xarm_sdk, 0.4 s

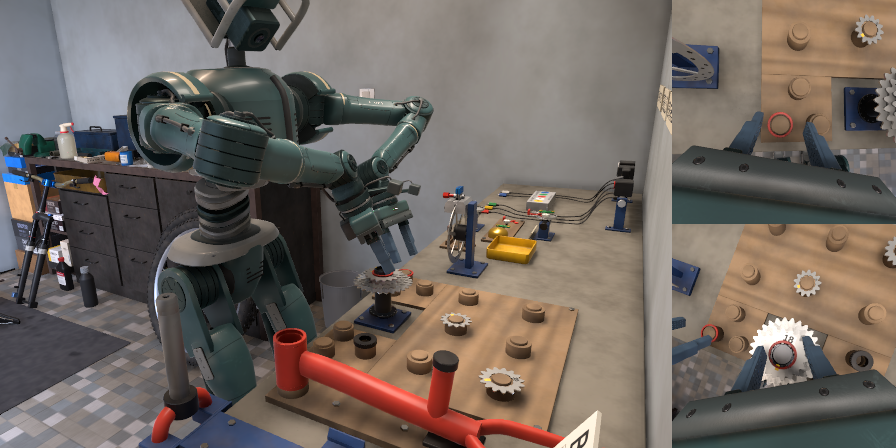R 393 -20 123, 37 24 -90, 54 -84 0, 51. L 355 161 73, 44 -9 -90, -21 -98 0, 56. Base. Camera 777 -834 469, -50 82 -28, 86 51 -3
right.set_servo_cartesian([392.9, -20.4, 123.0, -179.7, -26.0, 32.7])
right.set_gripper_position(395)
left.set_servo_cartesian([354.8, 160.7, 72.5, -179.8, -26.4, -12.0])
left.set_gripper_position(436)
base.move(0.0, 0.0, 0.0)

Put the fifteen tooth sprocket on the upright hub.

right.set_servo_cartesian([468.3, -61.6, 135.3, -179.5, -28.2, 34.7])
right.set_gripper_position(473)
left.set_servo_cartesian([354.7, 160.6, 72.5, -179.8, -26.4, -12.0])
base.move(-0.2, -0.1, 0.0)
